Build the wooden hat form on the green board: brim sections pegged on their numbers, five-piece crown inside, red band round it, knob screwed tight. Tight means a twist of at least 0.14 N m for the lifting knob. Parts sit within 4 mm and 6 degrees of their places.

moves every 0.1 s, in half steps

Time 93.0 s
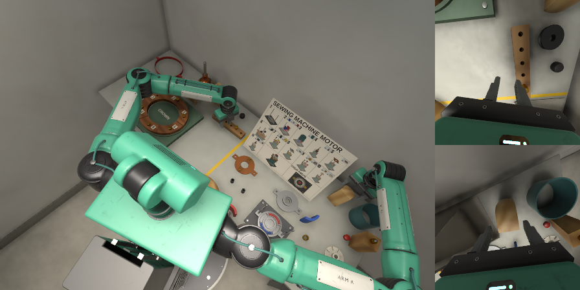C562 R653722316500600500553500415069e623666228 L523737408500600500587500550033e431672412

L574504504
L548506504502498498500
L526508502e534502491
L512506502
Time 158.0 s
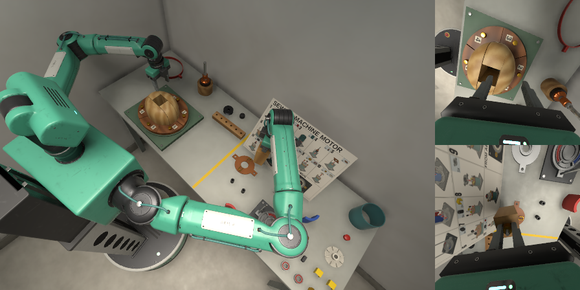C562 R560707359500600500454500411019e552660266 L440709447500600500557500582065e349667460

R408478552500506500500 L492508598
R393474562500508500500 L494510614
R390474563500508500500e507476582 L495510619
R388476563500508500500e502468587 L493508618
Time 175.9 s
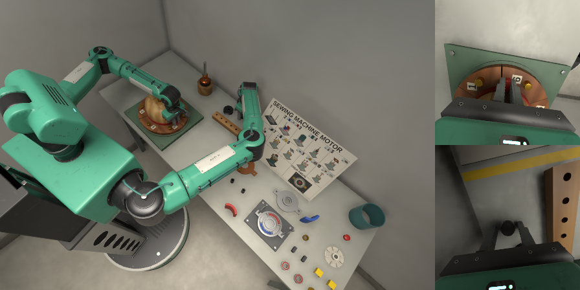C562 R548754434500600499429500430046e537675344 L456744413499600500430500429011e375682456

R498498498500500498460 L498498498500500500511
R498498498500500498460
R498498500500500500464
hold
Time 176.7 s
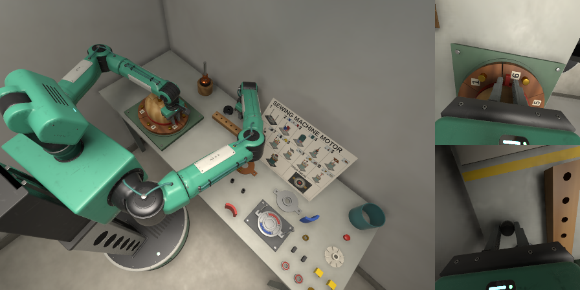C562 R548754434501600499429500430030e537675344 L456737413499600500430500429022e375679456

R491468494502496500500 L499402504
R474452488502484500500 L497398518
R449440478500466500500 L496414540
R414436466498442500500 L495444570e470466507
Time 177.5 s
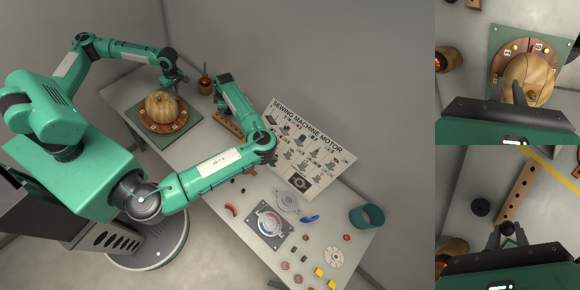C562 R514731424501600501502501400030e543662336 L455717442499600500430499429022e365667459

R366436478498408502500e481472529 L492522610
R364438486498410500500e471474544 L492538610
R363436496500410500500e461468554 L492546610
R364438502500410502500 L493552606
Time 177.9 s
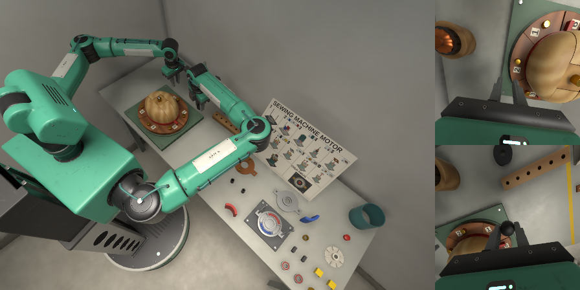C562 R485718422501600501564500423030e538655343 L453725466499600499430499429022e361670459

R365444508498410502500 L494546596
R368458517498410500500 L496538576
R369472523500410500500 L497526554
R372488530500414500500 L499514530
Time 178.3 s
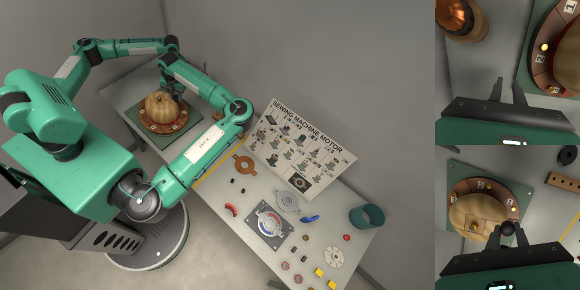C562 R457710427501600500598499479030e524651359 L452733481499600500430499429022e362674459

R383496532500422500500 L500506514
R406498529502436502500
R434500522502454502500
R462504512502472500500
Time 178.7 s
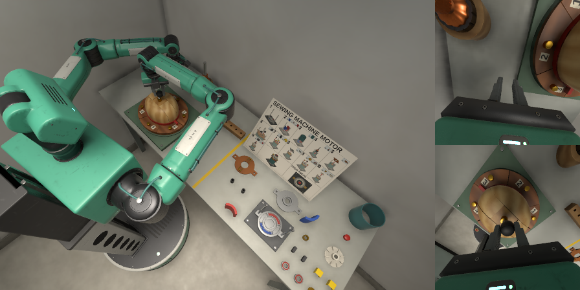C562 R439710433501600500598499521030e509653371 L452734483499600500430499429022e363674459

R481504505502486500500
R494502501500494500500
hold
R500498498500500500500 L500498498
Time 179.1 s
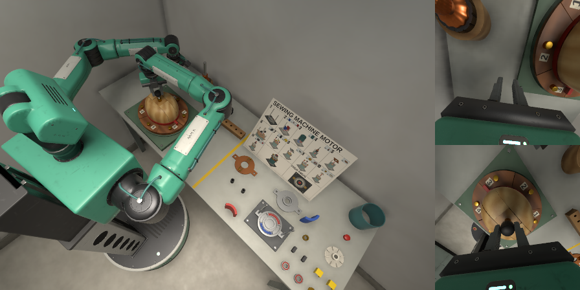C562 R437711434501600500597499525030e507654373 L452734483499600500430500429022e363674459

hold
R501498496
hold
L503498494
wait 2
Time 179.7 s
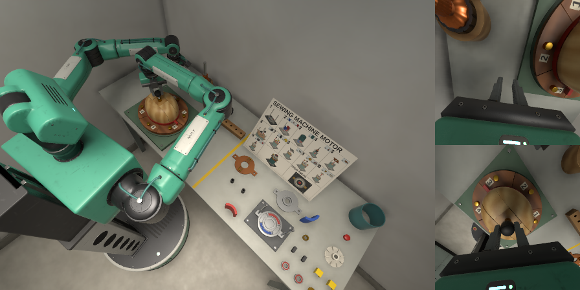C562 R437711434501600500597499525030e507654373 L453734482499600500430500429022e363674459

hold
R501498496
R503500492
R504504490500500502500
R503506492
R501508494
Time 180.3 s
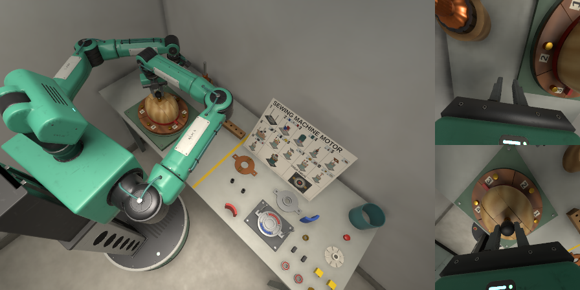C562 R438712433500600500597500525030e508654372 L453734482499600500430500429022e363674459

R499508496e498500502
R498508498
R500508498
R500510498
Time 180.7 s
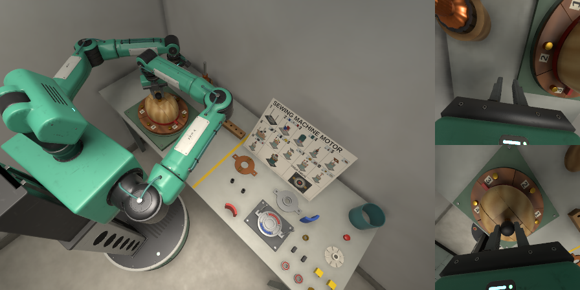C562 R437714433500600500597500525030e508655372 L453734482499600500430500429022e363674459

R501508496
R501506496
hold
hold
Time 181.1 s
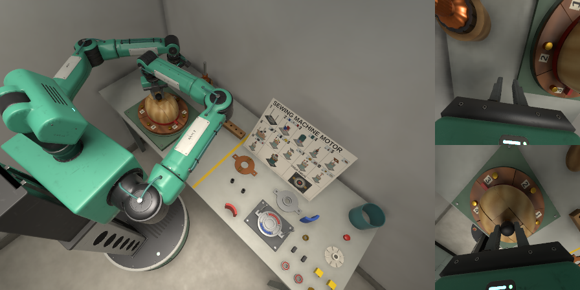C562 R437715433500600500597500525030e508655372 L453734482499600500430500429022e363674459

hold
R502502498500546500500
R502502498500594500500
R502502498500614500500
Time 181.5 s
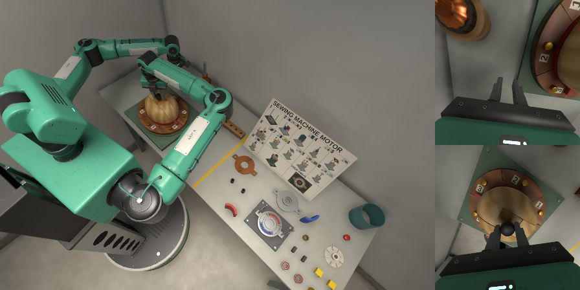C562 R437715433500600500598500482030e508655372 L453734482499600500430500429022e363674459

R502502498500616500500
R503502496500616500500
R503502496500616500500
R503502496500618500500e496490501
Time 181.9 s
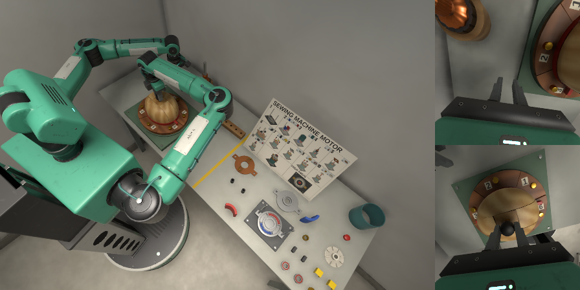C562 R438715433500600501552500415030e508653372 L453734482499600500430500429022e363674459

R503504496498616500500
R501504496500616500500
R501504496500616500500e496486499
R503504496498616500500
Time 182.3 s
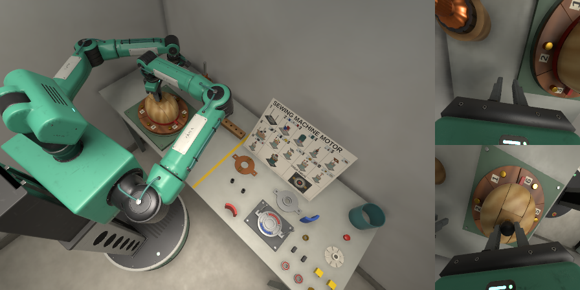C562 R437715433500600501471501404030e507649372 L453734482499600500430500429022e363674459

R503504496498618500500
R503504496500618500500
R501504496500616500500
R501504496498616500500
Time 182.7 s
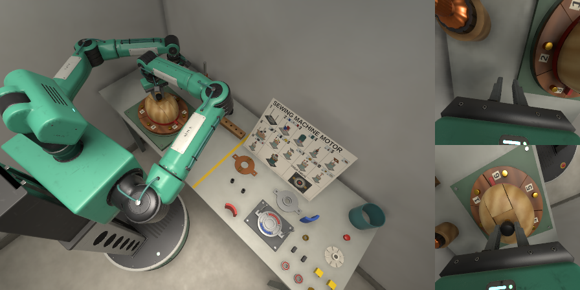C562 R437715433500600501409500459030e506646371 L453734482499600500430500429022e363674459

R501504496498618500500e492482501
R501504496500616500500
R503504496500616500500
R501504496498616500500
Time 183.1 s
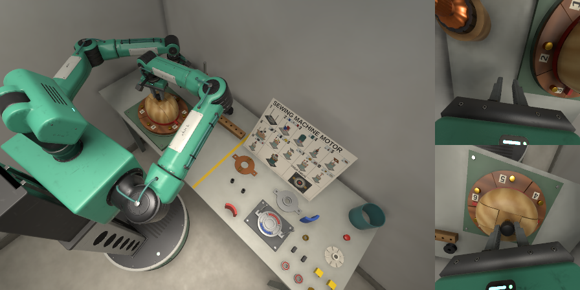C562 R437715433500600500409500541030e505641371 L453734482499600500430500429022e363674459

R501504496498616500500
R501504496500618500500e486474500
R501504496500618500500
R501504496498616500500
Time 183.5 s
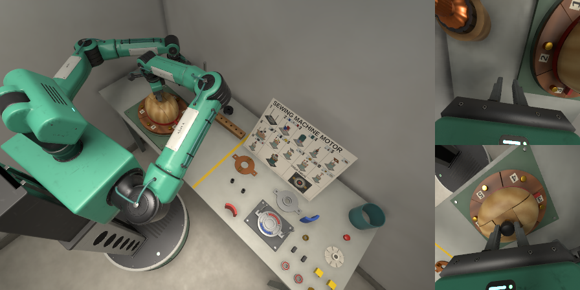C562 R437715433500600501471499596030e502635371 L453734482499600500430500429022e363674459

R501504496498616500500
R503504496498616500500
R503504496498608500500
R503504496498570500500
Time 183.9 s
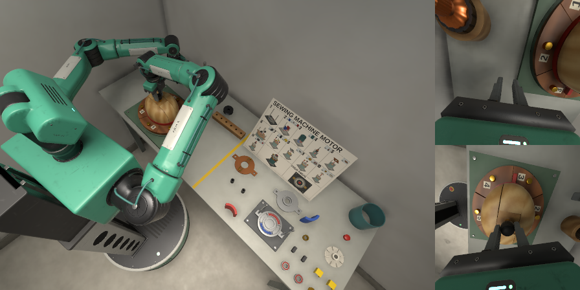C562 R437715433500600501547500588030e499629370 L453734482499600500430500429022e363674459

R501504496500528500500
hold
R503504496
R500498498500500500500
hold
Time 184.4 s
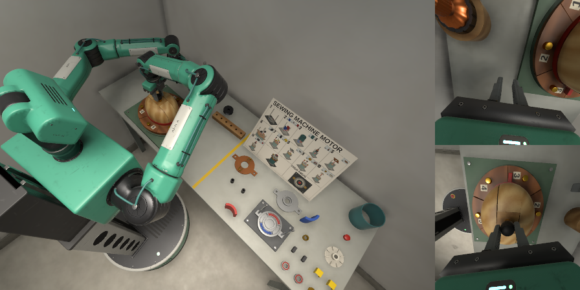C562 R437715433500600501552499586030e498628370 L453734482499600500430500429022e363674459

hold
hold
R501498496500500500511
hold
R500498498500496500500
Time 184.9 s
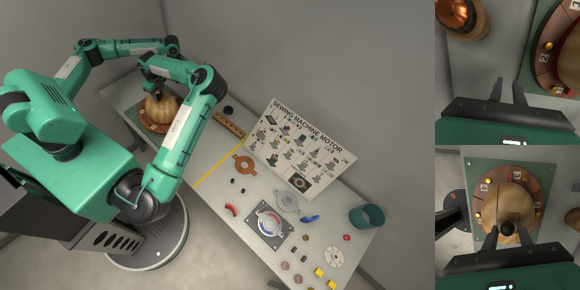C562 R437715433500600500552500586041e498628370 L453734482499600500430500429022e363674459

R501500496500462500500
R503500494500418500500
R503500496500392500500
R500498498500384500500
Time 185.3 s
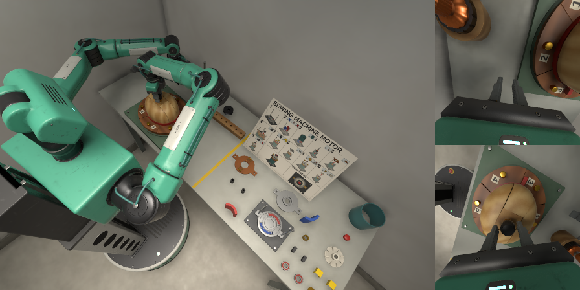C562 R438716433500600500504500600041e501632370 L453734482499600500430500429022e363674459

R500498498502382500500
R501498496502384500500
R501498496500384500500
R500498498500384500500
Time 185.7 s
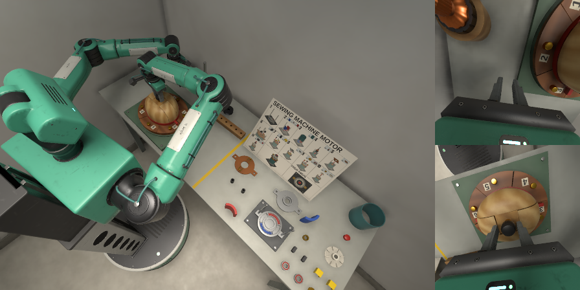C562 R438716433500600500427500568041e504639371 L453734482499600500430500429022e363674459

R500498498500384500500
R500498498500382500500
R500498498502382500500e506522503
R500498498502384502500
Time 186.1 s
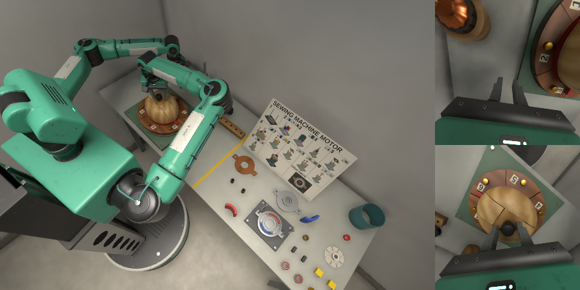C562 R438716433500600500401500489041e505644371 L453734482499600500430500429022e363674459

R501498496500384500500
R501498496500384500500
R498498498500384500500
R500498498500384500500
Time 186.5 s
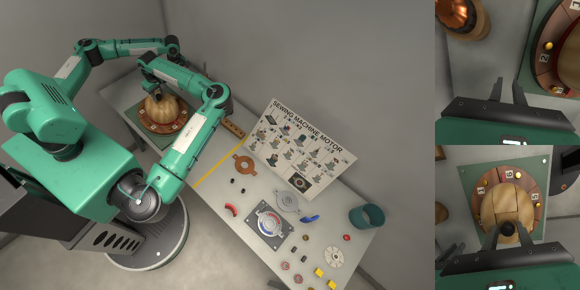C562 R438715433500600500443500418041e507648372 L453734482499600500430500429022e363674459

R500498498500384502500
R500498498500384500500e504516501
R500498498502384500500
R499498496502384500500
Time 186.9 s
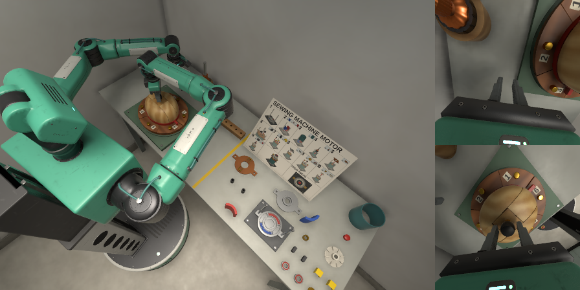C562 R438715433500600500525500403041e507651372 L453734482499600500430500429022e363674459

R501500496500384500500
R500498498500384500500
R500498498500384500500
R501498496500382500500e500506500
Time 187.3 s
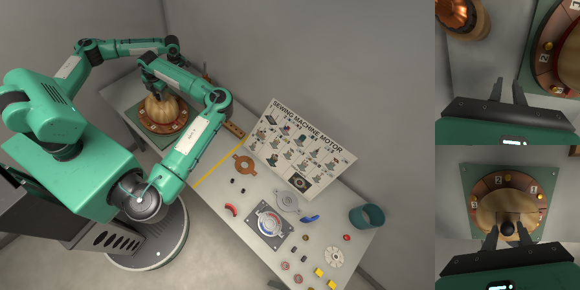C562 R438716433500600500589500455041e508655372 L453734482499600500430500429022e363674459

R501498496500384500500
R500498498500384500500
R500498498500384500500
R500498498502386500500
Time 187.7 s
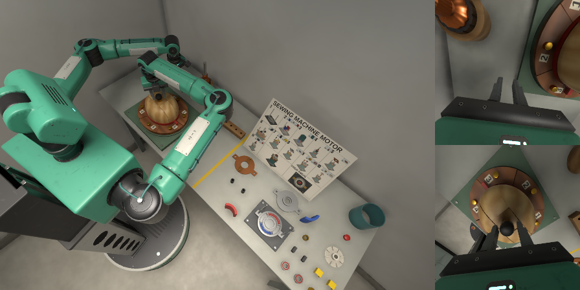C562 R438716433500600500592500538041e508656372 L453734482499600500430500429022e363674459

R501498496502422500500
R501498496500468500500
R501498496500494500500
hold
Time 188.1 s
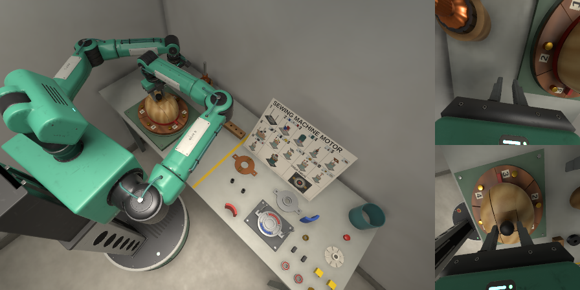C562 R438715433500600500574500568041e508657372 L453734482499600500430500429022e363674459

R500500498500500500487
hold
hold
hold
R501498496500504500496
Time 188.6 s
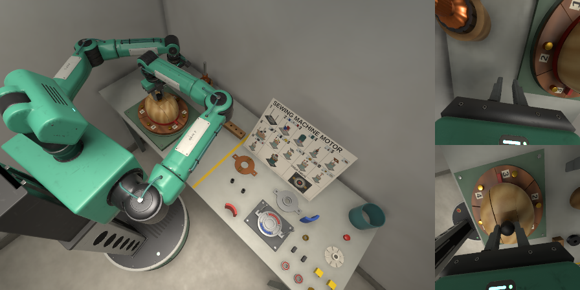C562 R438716433500600500573500568031e508657372 L453734482499600500430500429022e363674459

R501500496500538500500
R500502498500584500500
R500502498500610500500
R500502498500616500500
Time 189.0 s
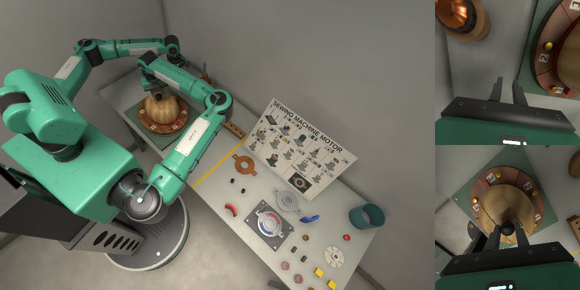C562 R438716433500600500597500524031e508656372 L453734482499600500430500429022e363674459

R500502498500618500500e498488500 L500498498
R500502498500618500500
R502502498500616500500
R502502498500616500500
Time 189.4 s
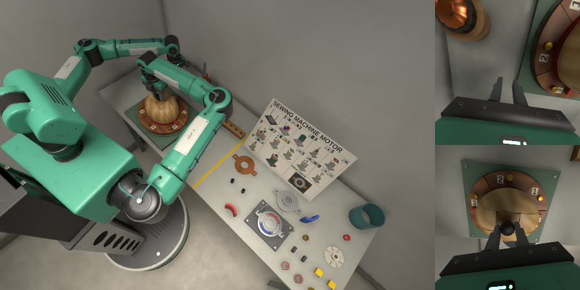C562 R437716433500600500582500442031e508653372 L453734482499600500430500429022e363674459

R502502498500618500500
R502504498500618500500
R503504496500618500500
R503504496500618500500
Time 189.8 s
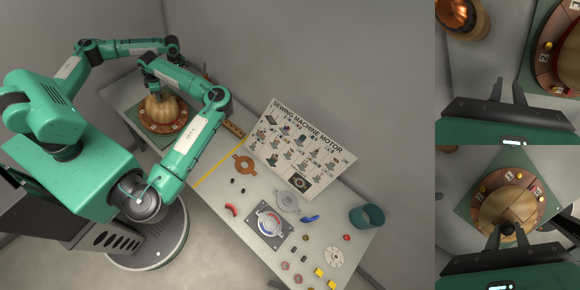C562 R437716433500600500509500400031e507651372 L453734482499600500430500429022e363674459

R503504496500618500500e496482499
R503504496500616500500
R503504496498616500500
R503504496498618500500
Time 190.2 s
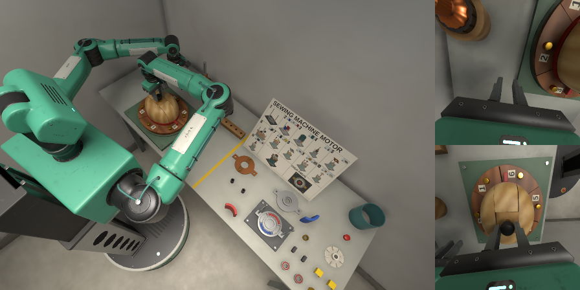C562 R437716433500600500431500427031e507647372 L453734482499600500430500429022e363674459

R503504496498618500500
R503504496500618500500
R501504496498618498500
R501504496498618498500
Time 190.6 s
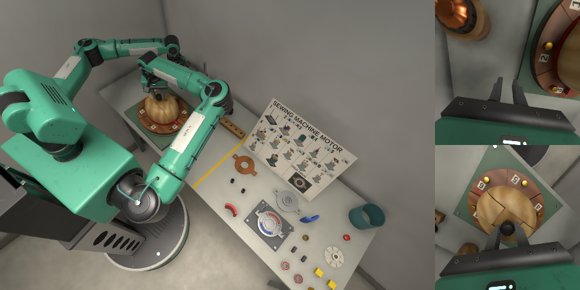C562 R437716433500600500400500505031e505644371 L453734482499600500430500429022e363674459

R503504496498618500500
R503504494500618500500
R501504494500616498500e488476500
R501504496498616498500
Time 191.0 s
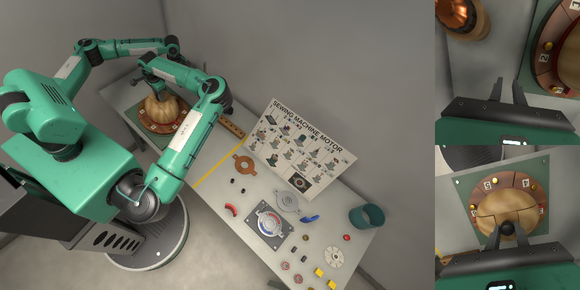C562 R438716433500600501439499579031e504639371 L453734482499600500430500429022e363674459

R501504496498616500500
R501504496498618500500
R501504494498618500500
R501504496498614500500
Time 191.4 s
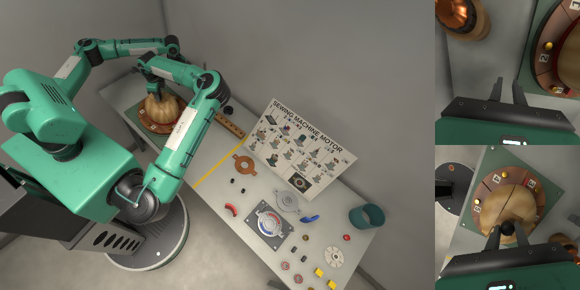C562 R438716433500600501520499598031e501633370 L453734482499600500430500429022e363674459

R501504496498578500500
R501504496500534500500
R501504496500508500500
hold
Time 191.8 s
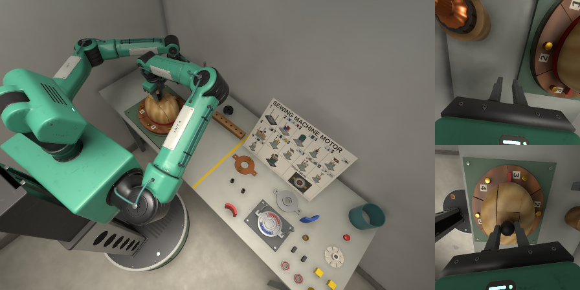C562 R438716433500600501553500585031e500630370 L453734482499600500430500429022e363674459

R500498498500500500500
hold
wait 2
R501498496500500500510
hold
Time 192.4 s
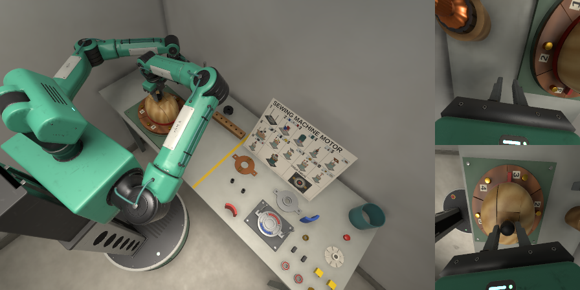C562 R438716433500600500553500585041e500630370 L453734482499600500430500429022e363674459

hold
hold
hold
R500500498500470500500
R501500496500422500500
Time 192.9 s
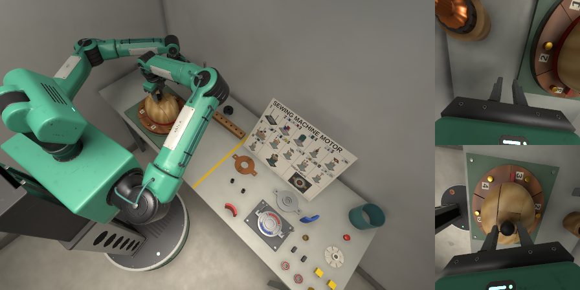C562 R437716433500600500539500592041e500631370 L453734482499600500430500429022e363674459

R501500496500392500500
R500498498502384500500
R500498498502384500500
R501498496500384500500
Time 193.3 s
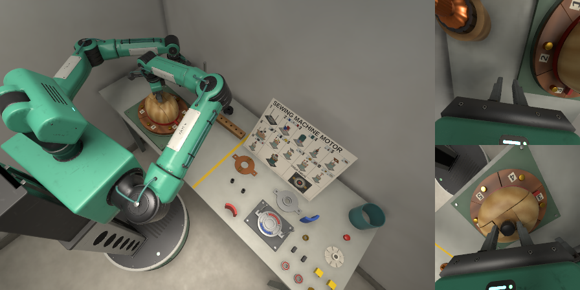C562 R438716433500600500457500590041e503637371 L453734482499600500430500429022e363674459

R501500496500384500500
R500498498500384500500
R500498498502384500500
R500498498502382500500
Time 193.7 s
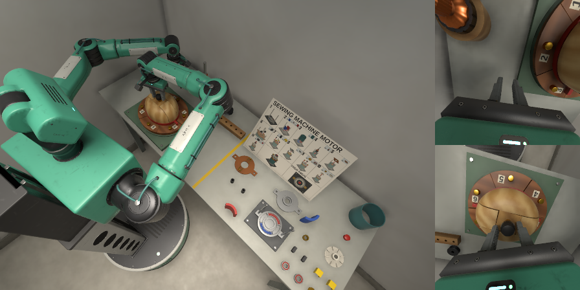C562 R438716433500600500403500526041e505643371 L453734482499600500430500429022e363674459

R501498496500382500500
R500498498500384500500e504520503
R500498498500384502500
R500498498500384500500
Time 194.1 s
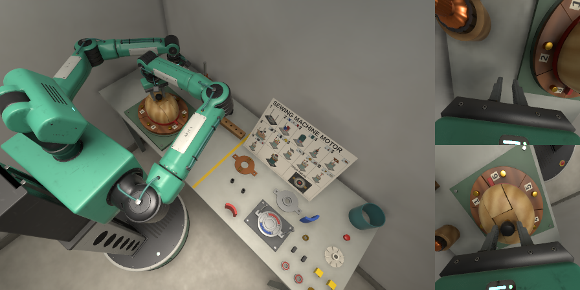C562 R438716433500600500417500444041e506647372 L453734482499600500430500429022e363674459

R500498498500384500500
R498498498500384500500
R501498496502384500500
R501498496502384500500
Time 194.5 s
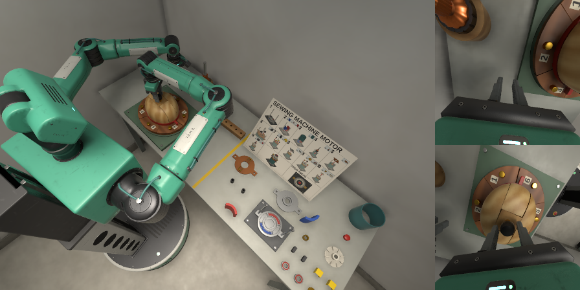C562 R438716433500600500488501401041e507651372 L453734482499600500430500429022e363674459

R501498496500384502500e502510500
R500498498500382500500
R500498498500384500500
R498498498500384500500
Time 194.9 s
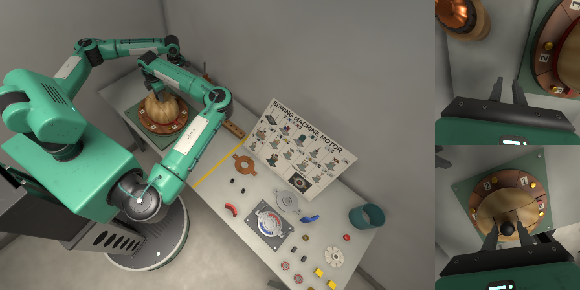C562 R438716433500600500567500426041e508653372 L453734482499600500430500429022e363674459

R500498498500382500500
R501498496500382500500
R501498496500384500500
R501498496502384500500
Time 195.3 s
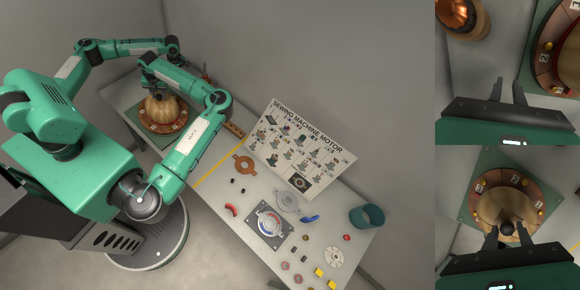C562 R438716433500600500600500503041e508656372 L453734482499600500430500429022e363674459

R500498498502384500500
R500500498500384500500
R500500498500414500500
R501498496500460500500
